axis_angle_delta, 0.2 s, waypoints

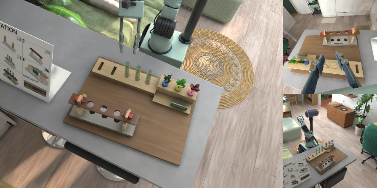R 354 -93 254, 65 22 -73, 32 -95 0, 42. Base. Camera 893 77 974, -45 -6 -89, -34 94 10

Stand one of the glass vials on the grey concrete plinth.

position: 0.0 0.0 -3.7; rotation: 0.39 0.92 -0.05 0.5
base: 0.0 0.0 0.0
